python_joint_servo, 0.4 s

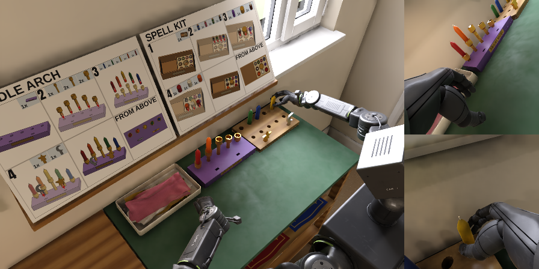R joints 68 53 -82 45 136 -18 13, 713 -451 64, 53 62 -57, 76 -65 0, 28, tips 13 19 104, 20 59 105, 5 60 105, -8 34 55, -18 33 50. L joints 102 68 -122 130 37 -39 62, 467 186 69, 15 -7 -99, -88 45 -17, 38, tips 13 -14 105, 18 -64 105, 3 -64 105, -10 -65 102, -23 -67 92. Torso joints 653. Base. Camera 19 597 1091, 53 -45 -72, -65 -76 0
right.servo_j([1.192, 0.918, -1.438, 0.793, 2.371, -0.306, 0.232])
right.gripper.move(0.028)
right.move_thumb(0.013, 0.019, 0.104)
right.move_index(0.020, 0.059, 0.105)
right.move_middle(0.005, 0.060, 0.105)
right.move_ring(-0.008, 0.034, 0.055)
right.move_little(-0.018, 0.033, 0.050)
left.servo_j([1.781, 1.186, -2.131, 2.274, 0.641, -0.674, 1.079])
left.gripper.move(0.038)
left.move_thumb(0.013, -0.014, 0.105)
left.move_index(0.018, -0.064, 0.105)
left.move_middle(0.003, -0.064, 0.105)
left.move_ring(-0.010, -0.065, 0.102)
left.move_little(-0.023, -0.067, 0.092)
torso.move(0.653)
base.move(0.000, 0.000, 0.000)

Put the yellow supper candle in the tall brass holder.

right.servo_j([1.197, 0.920, -1.446, 0.801, 2.367, -0.301, 0.242])
right.gripper.move(0.021)
right.move_thumb(0.013, 0.025, 0.103)
right.move_index(0.020, 0.056, 0.104)
right.move_middle(0.005, 0.057, 0.104)
right.move_little(-0.017, 0.032, 0.050)
left.move_middle(0.003, -0.065, 0.105)
left.move_ring(-0.010, -0.064, 0.102)
